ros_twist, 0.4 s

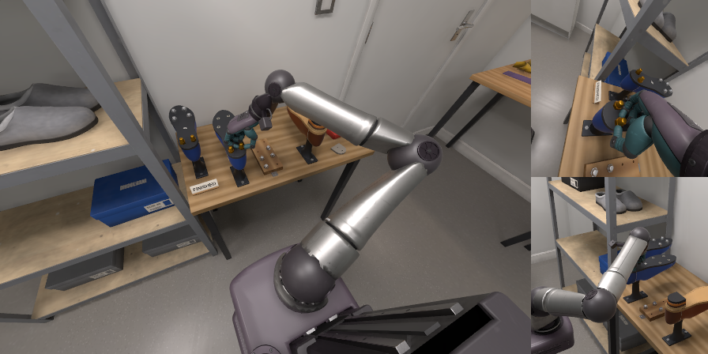R 472 4 168, 0 0 -100, 48 88 0, 5, tips 17 32 107, 18 61 109, 6 43 74, -9 40 66, -21 39 59. Base. Camera 10 122 626, 56 -25 -79, -40 -91 0

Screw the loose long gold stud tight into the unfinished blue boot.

twist: {linear: {x: -0.003, y: -0.003, z: -0.001}, angular: {x: 0.00, y: -0.02, z: -1.17}}
gripper: {position: 0.000}
thumb: {thumb_x: 0.001, thumb_y: 0.016, thumb_z: -0.010}
index: {index_x: 0.005, index_y: -0.022, index_z: -0.012}
middle: {middle_x: 0.000, middle_y: 0.000, middle_z: -0.007}
ring: {ring_x: 0.000, ring_y: 0.001, ring_z: -0.006}
little: {little_x: 0.004, little_y: 0.000, little_z: -0.007}
cmd_vel: {linear: {x: 0.000, y: 0.000}, angular: {z: 0.000}}
